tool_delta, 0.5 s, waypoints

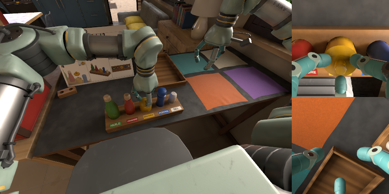R 273 275 432, 0 100 0, -96 0 -28, 54, tips 0 -35 147, 30 18 147, -31 17 147. L -1 375 297, 0 100 0, 69 0 72, 32, tips 0 24 147, 21 -12 146, -21 -12 146. Base. Head -16 50. Camera 475, 0 77 64, 100 0 0

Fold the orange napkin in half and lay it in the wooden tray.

R500500500500500500501t500500500i501500500m500500500 L504495403500500501501i500500500m500500500 B500500500
